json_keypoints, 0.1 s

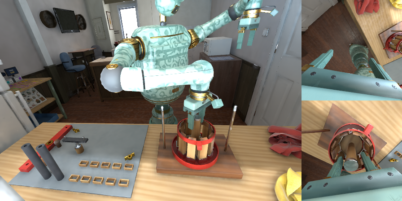R 456 -195 188, -2 1 -100, 2 -100 -1, 55. L 398 256 427, 0 0 -100, 0 -100 0, 110. Base. Camera 725 -584 543, -74 49 -47, 59 80 -9
{"right": {"points": [458.4, -196.2, 308.1, 455.5, -158.0, 188.4, 456.7, -232.7, 187.9]}, "left": {"points": [398.2, 255.5, 547.1, 398.5, 190.5, 427.1, 398.4, 320.5, 427.1]}, "base": [0.0, 0.0, 0.000]}

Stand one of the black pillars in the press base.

{"right": {"points": [458.8, -196.3, 309.7, 455.9, -157.9, 190.0, 457.2, -232.7, 189.4]}, "left": {"points": [398.1, 255.7, 547.3, 398.5, 190.7, 427.2, 398.4, 320.7, 427.3]}, "base": [0.3, -0.1, 0.000]}
